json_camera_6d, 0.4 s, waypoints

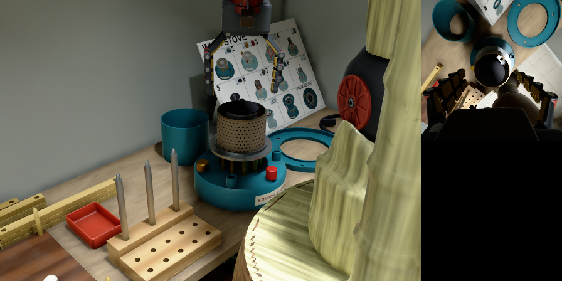R 66 -107 910, -1 88 48, 100 1 0, 119. Camera 564, -1 -89 -46
{"arm": {"position": [0.066, -0.107, 0.910], "rotation": [0.000, -0.476, 0.880, 1.000, 0.008, 0.004], "gripper": 0.119}}

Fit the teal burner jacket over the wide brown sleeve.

{"arm": {"position": [0.041, -0.131, 0.971], "rotation": [0.001, -0.470, 0.883, 1.000, 0.007, 0.003], "gripper": 0.132}}
